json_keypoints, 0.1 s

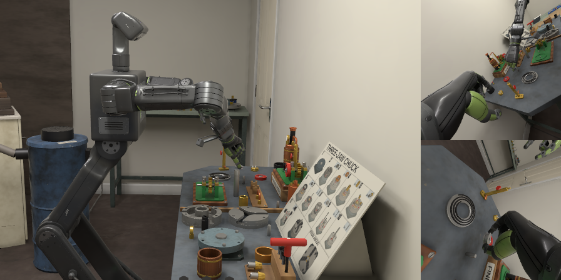R 480 45 71, 49 0 -87, -1 100 0, 15, tips 15 25 124, 15 67 125, 6 44 63, -10 42 57, -22 41 52. L 366 333 205, 27 -31 -91, -61 68 -41, 35, tips 15 -13 125, 15 -81 126, 6 -43 74, -10 -40 66, -21 -39 60. Base. Camera 305 -1729 546, 3 98 -21, 100 -3 3
{"right": {"points": [421.0, 44.6, 174.9, 480.3, 27.0, 70.6, 480.1, 62.3, 70.5], "thumb": [15.2, 25.3, 124.1], "index": [14.9, 66.7, 125.4], "middle": [6.5, 44.5, 62.7], "ring": [-9.6, 41.7, 56.7], "little": [-21.7, 41.2, 51.5]}, "left": {"points": [333.1, 369.4, 314.0, 348.9, 351.0, 193.4, 382.3, 314.0, 215.8], "thumb": [14.7, -12.7, 124.8], "index": [15.1, -81.3, 125.7], "middle": [6.3, -43.4, 74.3], "ring": [-9.8, -40.3, 66.0], "little": [-21.5, -39.3, 59.7]}, "base": [0.0, 0.0, 0.000]}

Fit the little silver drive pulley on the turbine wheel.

{"right": {"points": [427.7, 25.4, 191.4, 475.5, 15.2, 81.3, 475.3, 35.2, 81.2], "thumb": [16.1, 34.7, 122.1], "index": [16.2, 58.2, 123.6], "middle": [6.5, 45.0, 62.7], "ring": [-10.6, 42.6, 55.8], "little": [-21.7, 42.2, 50.6]}, "left": {"points": [332.5, 370.3, 315.0, 348.8, 351.8, 194.5, 381.9, 315.2, 216.8], "thumb": [14.7, -12.5, 124.8], "index": [15.0, -81.1, 125.7], "middle": [6.3, -43.4, 74.4], "ring": [-9.8, -40.4, 66.1], "little": [-21.3, -39.3, 59.7]}, "base": [0.2, 0.2, 0.000]}
